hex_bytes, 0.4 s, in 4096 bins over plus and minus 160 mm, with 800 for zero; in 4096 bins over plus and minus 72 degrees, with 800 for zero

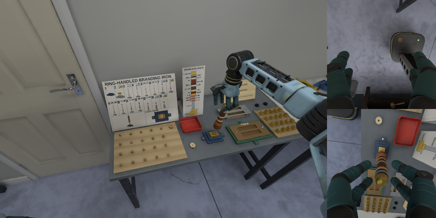R 275 476 499, 1 100 0, -35 0 94, 35, tips 19 -26 131, 19 26 131, -19 26 131, -19 -26 131. L -402 513 36, 0 100 0, 98 0 21, 112, tips 19 66 131, 19 -66 131, -19 -66 131, -19 66 131. Base. Head -12 45. Camera 1523, 0 71 71, 100 0 0

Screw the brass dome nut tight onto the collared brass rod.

7B775E8048067F92F5AEA800800800800800800800800800800800800800800800800800800000800800800800800800800800800800800800800800800800800
